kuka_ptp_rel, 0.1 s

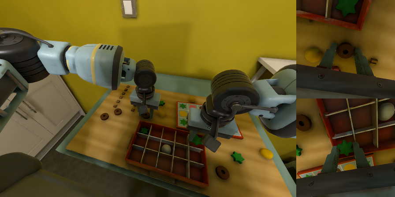R joints 131 32 -93 118 -83 88 -93, 423 -96 63, 0 0 -100, 1 100 0, 32. L joints 138 28 -110 103 101 -75 71, 503 111 27, 0 0 -100, 0 100 0, 40. Torso joints 325. Base. Head 15 44. Camera 219 22 409, 70 19 -69, 27 -96 0

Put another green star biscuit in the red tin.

R: PTP_REL {A1 -0.03, A2 -0.02, A3 -0.01, A4 0.02, A5 -0.03, A6 -0.01, A7 0.05}
R: GRIP(31.1)
